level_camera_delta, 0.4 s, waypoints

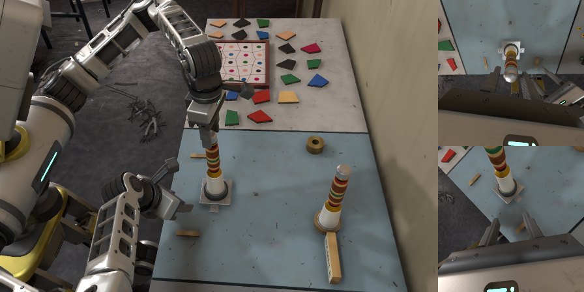R -134 732 498, 37 82 44, 77 0 -64, 50. L -52 617 598, 0 100 0, -32 0 -95, 43. Base. Camera 848, -4 74 67, 100 5 0

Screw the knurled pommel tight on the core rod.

R500500500 L500501500500397500500 B500500500
